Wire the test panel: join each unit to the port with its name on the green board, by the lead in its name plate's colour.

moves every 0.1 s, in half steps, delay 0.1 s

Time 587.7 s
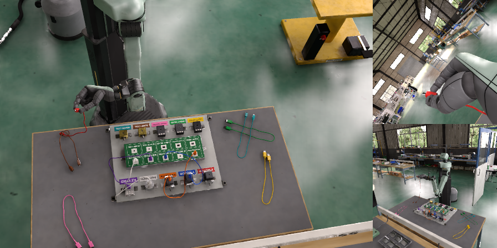C561 R415863464448501415415500552001t521542649i521570650m508554576r486551568e468947527

R505556482510482498500
R505564478512478498500
R505566478512478498500
R505568476512478498500t501509498i502490497
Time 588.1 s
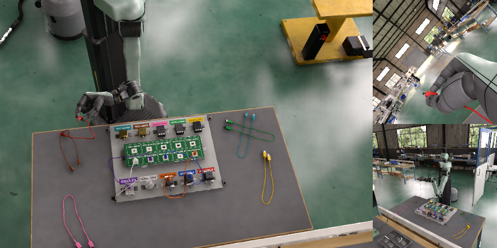C561 R417875460459507409409497541001t521542649i521570650m508554576r486551568e465954536

R507568472512478498500t501511497i502489496
R507564468512478498500t501509497i501490497m500500499r500500499
R509562464514478499500t501511497i501489497
R512558460514478499500t501512496i502488496
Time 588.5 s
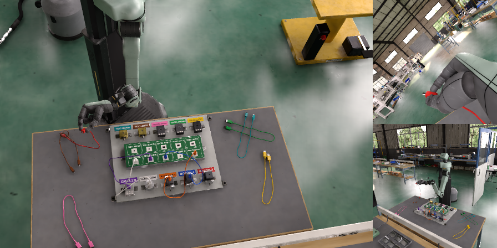C561 R419890453475516405403495525001t521542649i521570650m508554576r486551568e461959547

R512554456512476498500t501514496i502486495
R514552450512476498500t502515495i503485494
R516548449512478498500t502516495
R516544445512478498500
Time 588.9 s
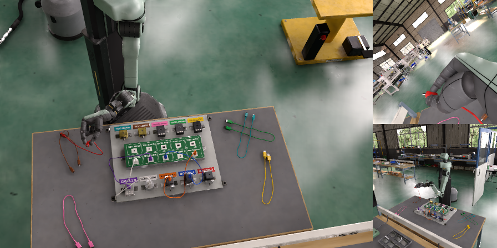C561 R422903443492526404400495507001t521542649i522569650m508554576r486551567e459961552

R516540441514478501500i502485495
R518536439514478501500
R518534437512476498500
R518534437512476498500
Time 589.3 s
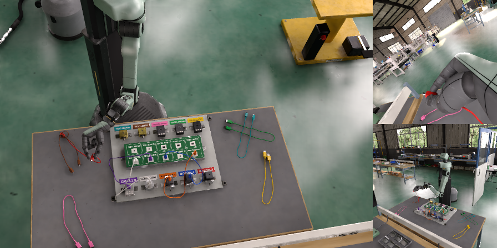C561 R427913430508535407401495490000t521542649i522570650m508554576r486551567e457960549

R518532437512478498500
R518530439512480498500
R516526443510480500500
R512520456508484500500
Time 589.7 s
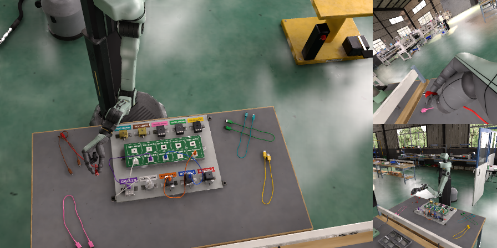C561 R432922416524543413404499473000t521542649i522570650m508554576r486551567e454956542

R507512472506490500500
R504504488
Rt501513496i502487495
Rt501509497i501491497m500501500
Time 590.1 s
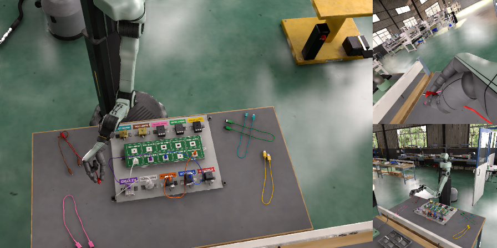C561 R434925410531547417406500465000t521542649i522570650m508554576r486551567e453954538

Rt501507498i501493498
R500500498m500500501r500500501
R504500494
R508498488
